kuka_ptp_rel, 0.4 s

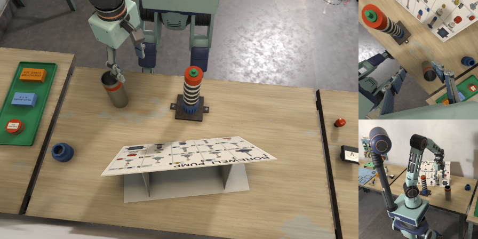R joints 47 14 38 121 -9 49 -69, 406 -80 239, 0 3 -100, 90 -43 -1, 85. Torso joints 367. Base. Camera 799 93 784, -40 -3 -92, -10 99 1

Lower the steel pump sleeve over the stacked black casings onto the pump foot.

PTP_REL {A1 5.12, A2 6.29, A3 -2.21, A4 -2.28, A5 -6.38, A6 -2.06, A7 -17.66}
GRIP(84.2)
